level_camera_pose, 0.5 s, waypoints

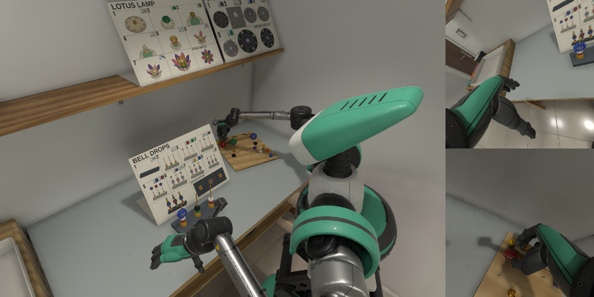R 0 814 1296, -1 100 1, -43 -1 90, 26, tips 15 26 124, 24 67 125, 6 68 125, -10 40 66, -22 39 60. L -111 652 411, 1 100 -1, 95 -1 -31, 96, tips 15 12 123, 21 -106 124, 4 -106 125, -13 -107 122, -28 -104 102. Base. Camera 883, 0 56 83, 100 0 0
R500704574499600501457499590026t500500500i500500500m500500500r500500500l500500500 L472663353501600499595499469096t500500500i500500500m500500500r500500500l500500500 B500500500

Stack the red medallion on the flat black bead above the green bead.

R500710574499600501458499591026r500500499
